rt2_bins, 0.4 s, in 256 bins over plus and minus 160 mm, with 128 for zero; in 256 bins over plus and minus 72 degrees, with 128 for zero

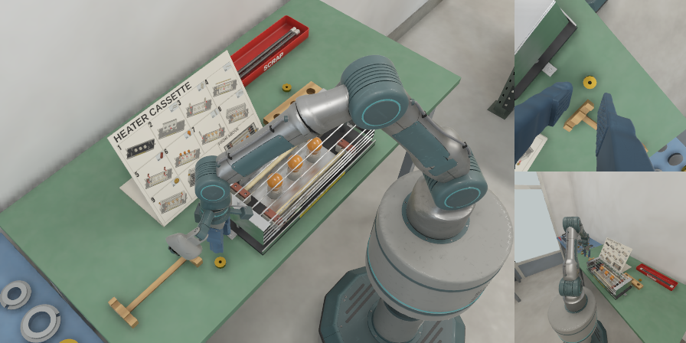R 359 469 125, -5 9 -99, -47 87 11, 38. Base. Camera -171 858 1347, 41 -41 -82, -72 -69 -2

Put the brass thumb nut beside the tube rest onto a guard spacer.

0 127 129 79 128 128 129 149 128 128 128
